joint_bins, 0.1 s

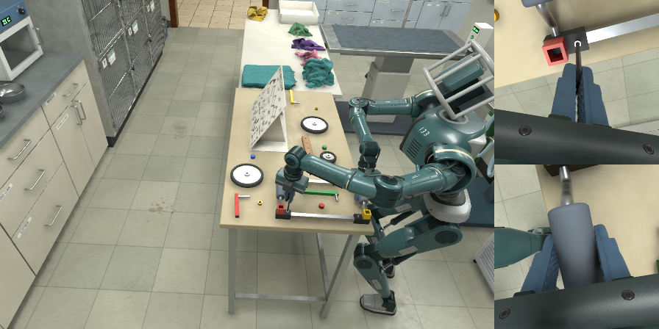R joints 81 -2 -93 102 -100 65 2, 274 184 862, -10 41 -91, 97 23 0, 35. L joints 104 47 -107 69 -78 88 -84, 556 356 937, -1 -2 -100, -97 24 0, 4. Torso joints 330. Base. Camera 489 1268 1882, 19 -73 -66, -96 -28 4

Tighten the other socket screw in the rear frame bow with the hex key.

128 128 128 128 128 128 128 0 129 127 127 128 127 128 85 0 127 128 128 128
